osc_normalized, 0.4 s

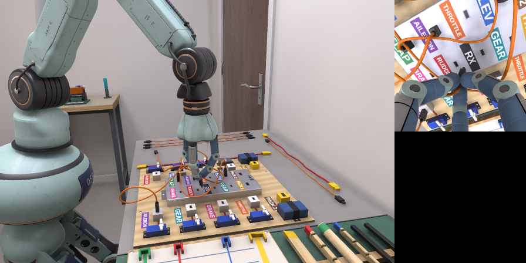R 391 -274 78, 0 0 -100, 55 -83 0, 2, tips 0 -9 147, 8 4 147, -8 4 147. Base. Camera 302 -831 367, 15 94 -31, 98 -17 -4

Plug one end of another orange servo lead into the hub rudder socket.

[-0.073, 0.041, -0.007, 0.000, 0.000, 0.194, 1.00, 0.000, 0.000, 0.000, 0.000, 0.000, 0.000, 0.000, 0.000, 0.000, 0.000, 0.000, 0.000]
